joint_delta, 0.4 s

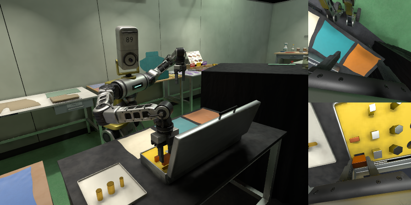R joints 82 51 -71 66 80 -100 35, 534 -393 105, 0 0 -100, 37 93 0, 38. L joints 154 67 -119 121 126 -105 52, 299 280 282, 0 0 -100, 0 100 0, 110. Torso joints 357. Base. Camera 855 -954 557, -52 80 -31, 85 53 -6

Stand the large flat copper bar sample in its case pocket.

R490502500502498510499494 L500501500501500500500500 B500500500
